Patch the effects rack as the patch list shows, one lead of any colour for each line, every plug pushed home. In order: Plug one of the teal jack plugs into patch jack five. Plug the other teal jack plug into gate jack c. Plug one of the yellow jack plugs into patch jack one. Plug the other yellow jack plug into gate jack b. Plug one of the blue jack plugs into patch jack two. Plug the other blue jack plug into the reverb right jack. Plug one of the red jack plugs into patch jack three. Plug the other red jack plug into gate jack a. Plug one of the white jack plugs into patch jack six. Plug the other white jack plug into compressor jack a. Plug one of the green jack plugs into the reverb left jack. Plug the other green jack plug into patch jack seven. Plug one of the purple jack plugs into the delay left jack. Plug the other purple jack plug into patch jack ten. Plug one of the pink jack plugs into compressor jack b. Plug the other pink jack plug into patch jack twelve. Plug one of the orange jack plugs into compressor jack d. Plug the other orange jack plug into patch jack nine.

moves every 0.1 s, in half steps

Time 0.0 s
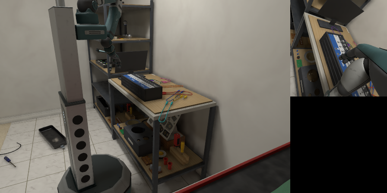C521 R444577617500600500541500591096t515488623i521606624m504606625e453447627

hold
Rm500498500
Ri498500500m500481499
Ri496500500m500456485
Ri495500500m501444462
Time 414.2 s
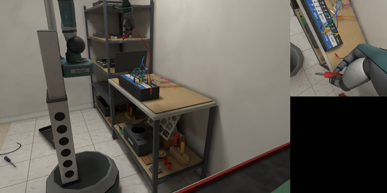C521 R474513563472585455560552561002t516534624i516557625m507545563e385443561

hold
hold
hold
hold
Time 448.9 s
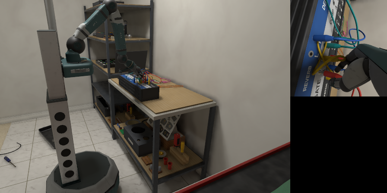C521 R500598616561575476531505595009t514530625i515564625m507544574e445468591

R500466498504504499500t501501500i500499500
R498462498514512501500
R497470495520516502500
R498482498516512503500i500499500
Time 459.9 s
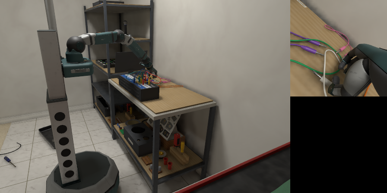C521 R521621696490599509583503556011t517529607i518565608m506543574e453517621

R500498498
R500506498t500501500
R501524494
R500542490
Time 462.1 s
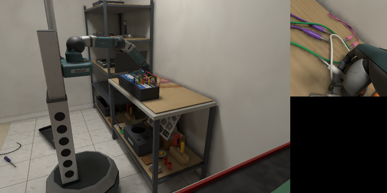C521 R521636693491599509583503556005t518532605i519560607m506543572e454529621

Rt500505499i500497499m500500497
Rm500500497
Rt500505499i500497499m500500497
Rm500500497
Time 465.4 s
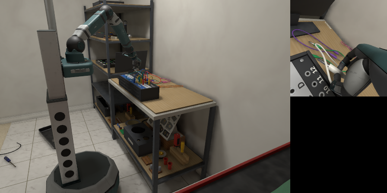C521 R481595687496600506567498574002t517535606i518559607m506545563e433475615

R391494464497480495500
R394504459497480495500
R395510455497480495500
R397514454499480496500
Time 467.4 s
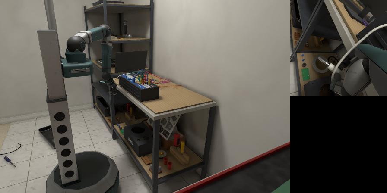C521 R430648664502600504538496592002t517535606i518559607m506545563e424508638

hold
R500496500
R499474504
R496450509500498500500
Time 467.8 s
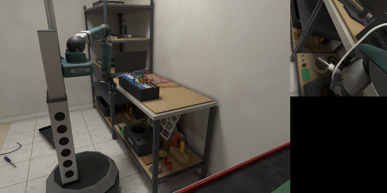C521 R430646664502600504538496593002t517535606i518559607m506545563e424506638

R496438511
R494436511500498500500
R497434516500498500500
R498434518
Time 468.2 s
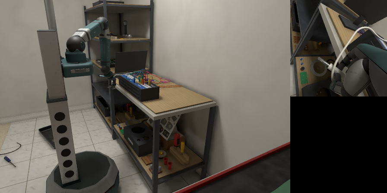C521 R429633667502600504536496593002t517535606i518559607m506545563e421493634

R501436516500498500500
R504438519
R506438520
R506442520
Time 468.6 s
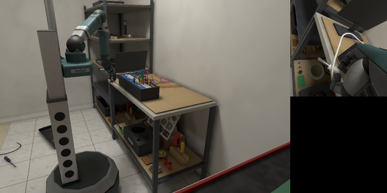C521 R430620670502600504536496593002t517535606i518559607m506545563e418481628

R503462513
hold
hold
hold
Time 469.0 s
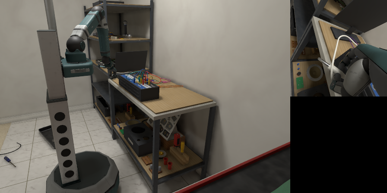C521 R430615672501600504536496593002t517535606i518559607m506545563e417477626

R509466496500502500500
R516432493500504500500
R522410492500504500500
R526410493498504500500
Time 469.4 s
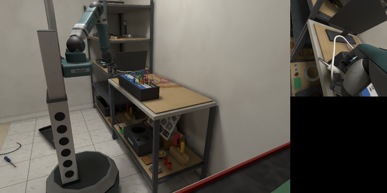C521 R433604671502600504538496593002t517535606i518559607m506545563e415468618

R536412495498504498500
R548418496499504496500
R560424496497504493500
R570428499495504493500
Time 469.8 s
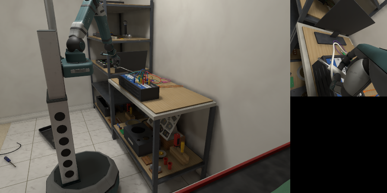C521 R442587670505600503540496591002t517535606i518559607m506545563e414457605

R574434499493502492500
R568440498494500491500
R545460499497500493500
hold
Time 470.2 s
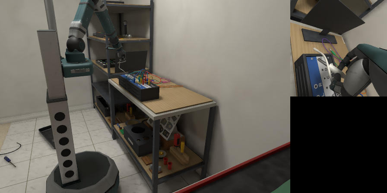C521 R455575670510599499541497591002t517535606i518559607m506545563e414453597

R504500499
hold
hold
hold
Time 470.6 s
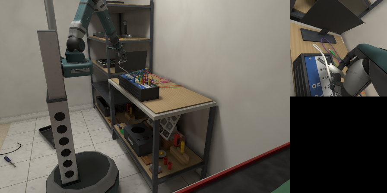C521 R455575670510599499541497591002t517535606i518559607m506545563e414453597

hold
hold
hold
hold
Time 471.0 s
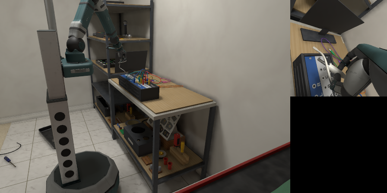C521 R455575670510599499541497591002t517535606i518559607m506545563e414454597

R495486505500488492500
R489474512498476481500
R486466516497468477500
R484466515497468475500
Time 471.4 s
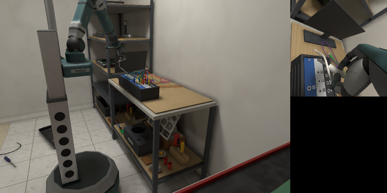C521 R454571672521598500527494596002t517535606i518559607m506545563e412452595

R486466516497470475500
R486468516499470475500
R484468515499470475500
R484466515497470475500
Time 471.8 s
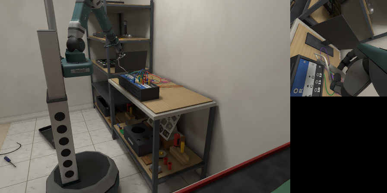C521 R452564675538593505505492600002t517535606i518559607m506545563e408450592

R481464512497470475500
R479464512500472473500
R477464511502472474500
R477460511502472474500
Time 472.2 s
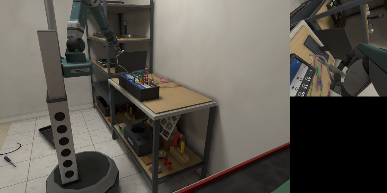C521 R450558678551585512486494599002t517535606i518559607m506545563e404448588

R474458509502472472500
R470458508504474472500
R466456507506474473500
R466454507506474473500
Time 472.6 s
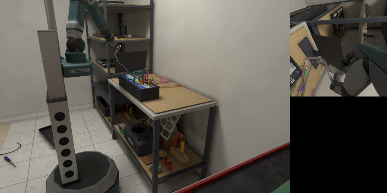C521 R444547680564572527464497593002t517535606i518559607m506545563e400446582

R466454505506474471500
R468458505506476473500
R479472504504486482500
R491490502501494494500
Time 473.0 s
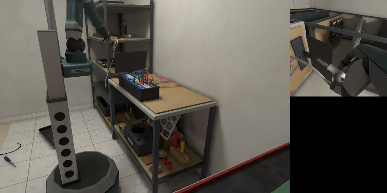C521 R438539682571558539450502587002t517535606i518559607m506545563e397444576

hold
R500500500
hold
hold
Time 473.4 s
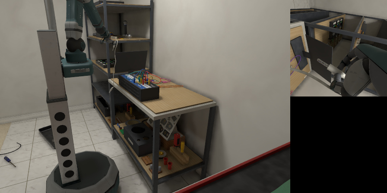C521 R438538682571558540450502587002t517535606i518559607m506545563e397444576

hold
hold
hold
R498502498500500502500
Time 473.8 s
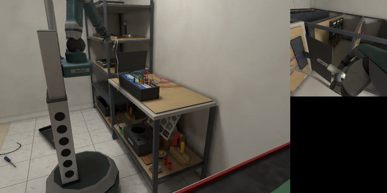C521 R438538682571558540450502587002t517535606i518559607m506545563e397444576

R485506493499504514500
R468512485496510528500
R459516479494514536500
R459518479492516535500
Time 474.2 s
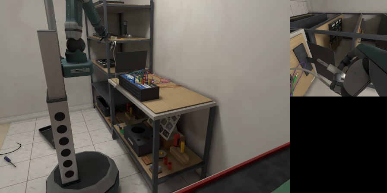C521 R433541679563569534456496590002t517535606i518559607m506545563e396444574

R461518479492516535500
R461520481492518535500
R463524480493518533500
R467530483493520533500
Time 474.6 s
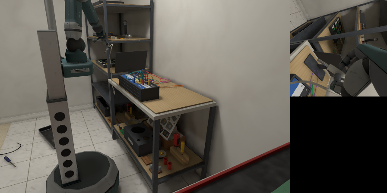C521 R424546674548584523468492594002t517535606i518559607m506545563e395444572

R475538484493522531500
R483548486495524532500
R490556488496526530500
R498562489496528528500
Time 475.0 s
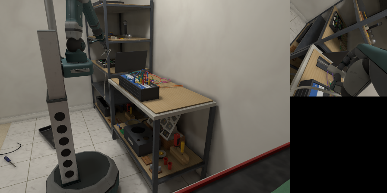C521 R420554671533593514484490598002t517535606i518559607m506545563e396444577

R504566491497528526500
R504570491498528526500
R504570491499530524500
R506570489499530524500
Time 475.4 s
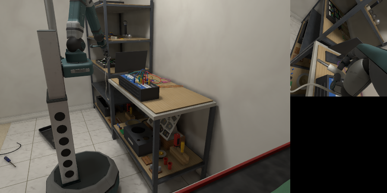C521 R420570669515599506509492599002t517535606i518559607m506545563e400447588

R506570489499530524500
R506564491499528522500
R503540495499518514500
R503514497499508506500
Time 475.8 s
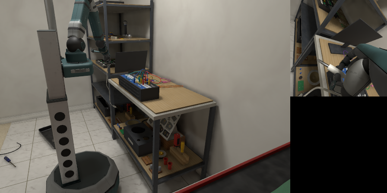C521 R420583667502600504528496596002t517535606i518559607m506545563e404452599

hold
hold
R500500500
hold
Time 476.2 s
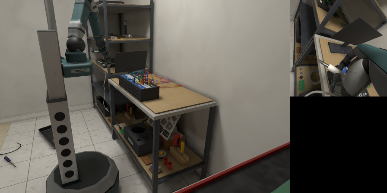C521 R420583667501600504529496596002t517535606i518559607m506545563e404452599

hold
hold
hold
hold
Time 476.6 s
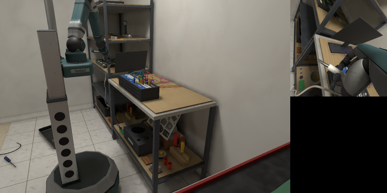C521 R420583667501600504529496596002t517535606i518559607m506545563e404452599

hold
R526504512500506500500
R552510523500510500500
R569514531500514500500
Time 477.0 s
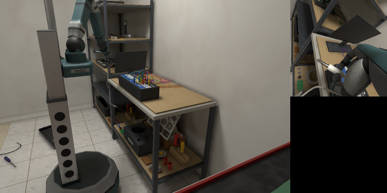C521 R425584669501600504532496595002t517535606i518559607m506545563e406454601

R571514532500512500500
R571514532500512498500
R573514530500512498500
R577514531500514500500
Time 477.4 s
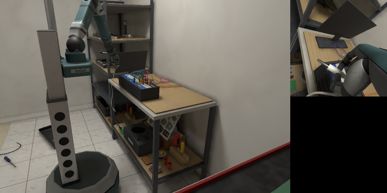C521 R439587676502600503540497591002t517535606i518559607m506545563e413459607

R579514533500512500500
R579514533500512498500
R581516532502512498500
R581516532502512498500
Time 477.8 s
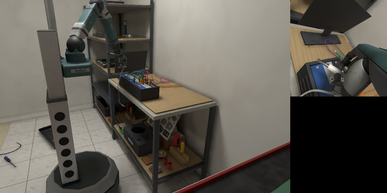C521 R455590683502600503548496587002t517535606i518559607m506545563e420465612

R583516532500510500500
R583516532500510500500
R583516534500510500500
R583516532500510498500
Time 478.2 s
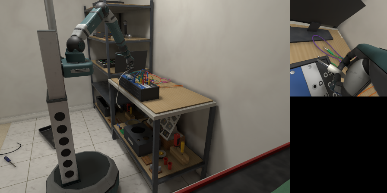C521 R472594690502600503555497584002t517535606i518559607m506545563e428473616

R583516532500508498500
R583520532500508498500
R581524532502508498500
R577534531502508498500
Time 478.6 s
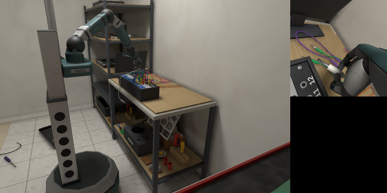C521 R488598697502600503559497580002t517535606i518559607m506545563e436484620

R572542528500506500500
R564550524500506500500
R559556523
R555558522502504498500
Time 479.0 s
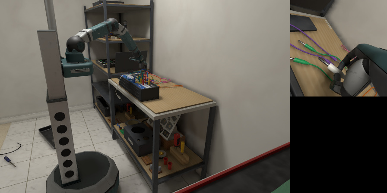C521 R502608703502600502563497578002t518535606i518559607m506545563e443499624

R549560519502504498500
R539562517
R528566512500502498500
R519564508
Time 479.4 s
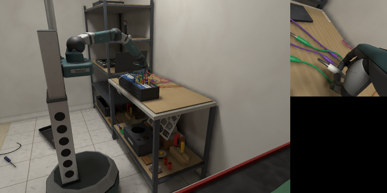C521 R510621707502600503564497576002t518535606i518559607m506545563e447517626

R512562503
R506558501
R504552501
R502532500
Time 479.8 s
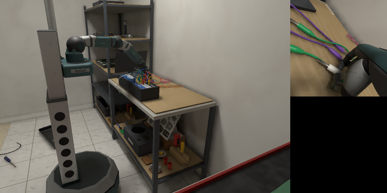C521 R512633707503600502565496576002t518535606i518559607m506545563e448530627

hold
hold
hold
hold
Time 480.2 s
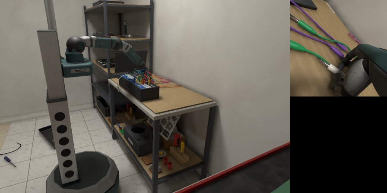C521 R512634707503600503565496576002t517535605i518559607m506545563e448531627

hold
hold
R500500500
hold
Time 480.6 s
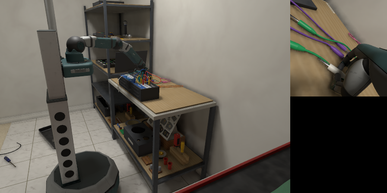C521 R512634707503600503565496576002t517535605i518559607m506545563e448531627

hold
Rt501505498i501495498
Rt500502499i500498499
Rt500499500i500501500
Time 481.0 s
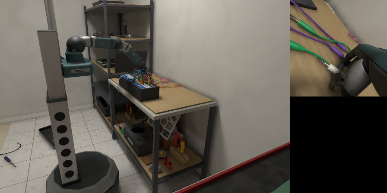C521 R512634707503600503565496576002t518535606i518559608m506545563e448531627

Rt500497501i500503500
Rt500495501i500505499
Rt500493502i499506499m500499505
Rt500495501i499504500m500499506
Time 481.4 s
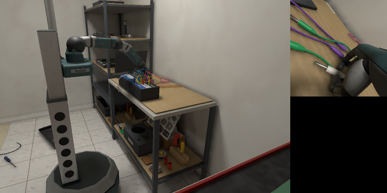C521 R512634707503600503565496576009t517530607i518564607m506544564e448531627

Rt500497500m500500507
Rm500500506
Rt500500499m500500505
hold
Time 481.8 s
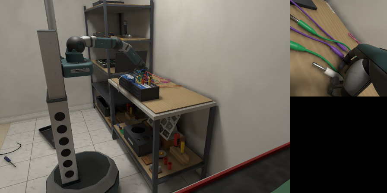C521 R512634707503600503565496576013t517527607i517566608m506544572e448531627

Rm500500502
hold
hold
R500476500
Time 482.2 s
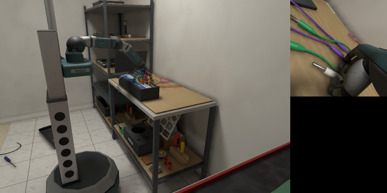C521 R512634707503600503565496576013t517527606i517566608m506544574e448531627

R500452500
R500432500
R497428497
R491422492498498500500
